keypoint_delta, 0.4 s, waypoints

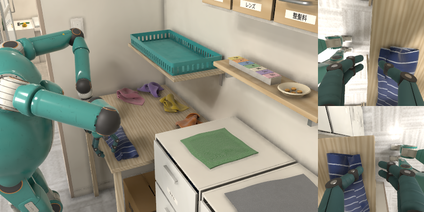R -250 820 1246, 10 99 4, -92 10 -39, 34, tips 0 -26 145, 12 25 147, -12 25 146. L -347 820 1459, 9 99 4, 91 -10 39, 34, tips 0 26 145, 12 -25 147, -12 -25 147. Base. Camera 868, -1 43 90, 100 3 0

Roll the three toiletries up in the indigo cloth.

R580496529442513472435481470t500500500i500500500m500500500 L563497538432511472441482475t500500500i500501500m500500500 B500500500
